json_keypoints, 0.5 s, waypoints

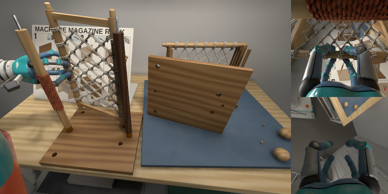R 360 -251 400, 34 3 -94, 72 -65 24, 46, tips 0 -30 123, 29 0 123, 0 30 123, -30 0 123. L 276 496 194, 82 -57 -1, -40 -57 -72, 30, tips 0 22 122, 23 0 122, 0 -21 122, -21 0 122. Base. Head 42 37. Camera 140 58 378, 59 53 -60, 67 -74 0
{"right": {"points": [318.8, -255.0, 513.0, 336.3, -229.7, 392.4, 384.0, -272.5, 408.4], "thumb": [0.0, -29.7, 123.1], "index": [29.3, 0.0, 122.9], "middle": [0.0, 29.7, 122.7], "ring": [-29.7, 0.0, 123.0]}, "left": {"points": [177.2, 564.7, 195.0, 265.8, 482.1, 176.3, 285.9, 510.6, 211.9], "thumb": [0.0, 22.1, 122.1], "index": [22.6, 0.0, 122.2], "middle": [0.0, -21.1, 121.6], "ring": [-21.3, 0.0, 122.0]}, "base": [0.0, 0.0, 0.000], "head": [0.733, 0.645]}

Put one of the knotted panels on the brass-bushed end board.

{"right": {"points": [318.8, -255.1, 513.0, 336.3, -229.8, 392.4, 384.0, -272.5, 408.4], "thumb": [0.0, -29.5, 122.3], "index": [29.4, 0.0, 122.8], "middle": [0.0, 29.8, 122.7], "ring": [-29.7, 0.0, 122.9]}, "left": {"points": [171.9, 560.0, 186.7, 264.5, 482.4, 176.5, 278.1, 503.2, 201.1], "thumb": [0.0, -10.1, 99.9], "index": [-20.4, 3.0, 86.2], "middle": [2.0, 17.9, 89.6], "ring": [19.7, 3.0, 89.9]}, "base": [0.0, 0.0, 0.001]}
